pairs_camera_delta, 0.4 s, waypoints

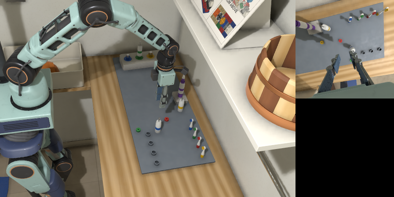R 56 6 1398, -6 71 70, 27 69 -68, 37. Base. Camera 1132, 6 -72 -69

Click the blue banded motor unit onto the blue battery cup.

position x=-3 y=+51 z=-9 rotation rx=-1.0 ry=+0.4 rz=+2.3 | base forward=+0 left=+0 turn_left=+0.0
